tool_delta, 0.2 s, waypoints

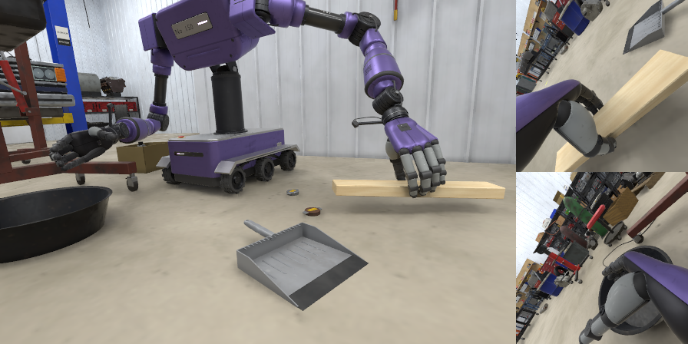R -675 68 1064, 56 10 -83, -83 18 -53, 168, tips 26 -19 216, 37 182 218, 7 183 219, -22 184 213, -49 181 180. L 518 274 938, 19 98 -2, 10 0 100, 83, tips 26 -29 218, 37 -137 220, 8 -138 219, -21 -138 213, -48 -150 191. Camera 371, -1 20 98, 100 6 0

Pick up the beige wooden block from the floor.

R499500500500499500500t500500500i500500500m500500500r500500500l500500500 L475503519500497500485t499463492i499521497m499511498r500505499
